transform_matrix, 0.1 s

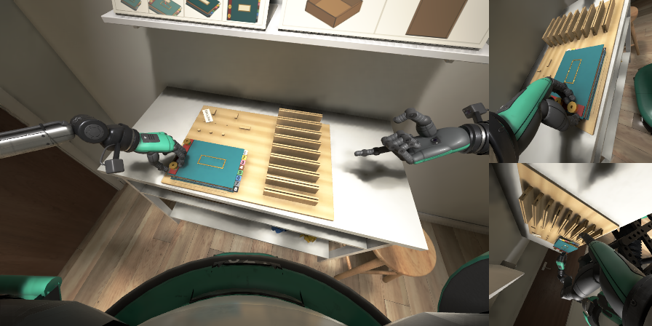R 401 -306 238, 32 91 27, -7 31 -95, 56, tips 17 21 106, 26 143 97, 6 40 64, -10 38 59, -21 38 54. L 394 234 68, -2 1 -100, -54 84 2, 29, tips 14 -25 124, 23 -68 125, 7 -68 125, -10 -42 64, -21 -39 58. Base. Head 1 52. Camera 102 2 526, 55 1 -83, 2 -100 0
right matrix: 0.945 -0.067 0.320 0.401 -0.286 0.308 0.907 -0.306 -0.159 -0.949 0.272 0.238; gripper: 0.056; thumb: 0.017 0.021 0.106; index: 0.026 0.143 0.097; middle: 0.006 0.040 0.064; ring: -0.010 0.038 0.059; little: -0.021 0.038 0.054
left matrix: -0.843 -0.538 -0.019 0.394 -0.538 0.843 0.009 0.234 0.011 0.018 -1.000 0.068; gripper: 0.029; thumb: 0.014 -0.025 0.124; index: 0.023 -0.068 0.125; middle: 0.007 -0.068 0.125; ring: -0.010 -0.042 0.064; little: -0.021 -0.039 0.058
base: 0.000 0.000 0.000
head: 0.024 0.915

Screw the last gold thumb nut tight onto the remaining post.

right matrix: 0.944 -0.068 0.322 0.402 -0.287 0.307 0.907 -0.306 -0.161 -0.949 0.270 0.238; middle: 0.005 0.040 0.065; ring: -0.010 0.038 0.060; little: -0.020 0.037 0.054
left matrix: -0.636 -0.772 -0.013 0.395 -0.772 0.636 0.005 0.232 0.005 0.013 -1.000 0.069; thumb: 0.015 -0.024 0.124; ring: -0.010 -0.041 0.065; little: -0.021 -0.039 0.059
head: 0.025 0.914
